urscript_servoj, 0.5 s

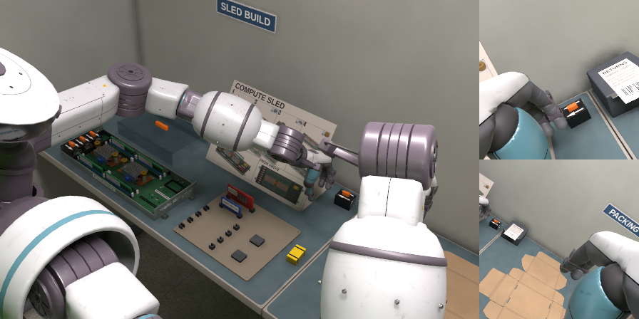R joints 4 81 60 119 90 -103 21, 429 -545 531, 0 0 -100, 100 0 0, 119, tips 21 -14 152, 30 130 154, 6 130 155. L joints 102 10 -104 74 50 -58 86, 858 -155 119, 6 -12 -99, -100 -4 -6, 50, tips 21 -23 153, 34 -94 155, 9 -93 154. Torso joints 529. Base. Camera -206 -756 1133, 60 52 -60, 67 -75 2
servoj([0.0710, 1.4068, 1.0543, 2.0776, 1.5705, -1.8025, 0.3700]) # right
rq_move(0) # right
set_thumb([0.021, -0.014, 0.152]) # right
set_index([0.030, 0.130, 0.154]) # right
set_middle([0.006, 0.130, 0.155]) # right
servoj([1.7852, 0.1726, -1.8064, 1.2932, 0.8747, -1.0186, 1.4962]) # left
rq_move(147) # left
set_thumb([0.021, -0.023, 0.153]) # left
set_index([0.034, -0.094, 0.155]) # left
set_middle([0.009, -0.093, 0.154]) # left
set_torso([0.529])
set_base([0.000, 0.000, 0.0000])

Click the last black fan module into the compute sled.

servoj([0.0733, 1.4070, 1.0570, 2.0770, 1.5727, -1.8036, 0.3704]) # right
servoj([1.6928, -0.0396, -1.7515, 0.7547, 0.9769, -0.8260, 1.2097]) # left
set_thumb([0.021, -0.022, 0.153]) # left
set_middle([0.009, -0.094, 0.154]) # left
set_torso([0.528])
set_base([0.000, 0.000, -0.0002])
